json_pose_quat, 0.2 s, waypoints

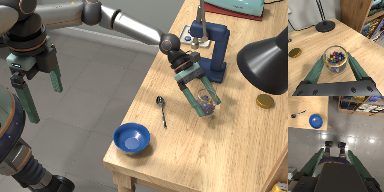R 348 8 325, 0 0 -100, 0 -100 0, 80. L 655 347 74, 71 -40 -58, -49 -87 0, 67. Camera 680 -347 792, -23 66 -71, 94 33 0
{"right": {"position": [0.348, 0.008, 0.325], "rotation": [0.000, -1.000, 0.000, -0.001], "gripper": 0.080}, "left": {"position": [0.655, 0.347, 0.074], "rotation": [0.117, 0.861, -0.224, 0.440], "gripper": 0.067}}

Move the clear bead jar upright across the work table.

{"right": {"position": [0.347, 0.008, 0.325]}, "left": {"position": [0.661, 0.384, 0.067], "rotation": [0.099, 0.867, -0.195, 0.447], "gripper": 0.061}}
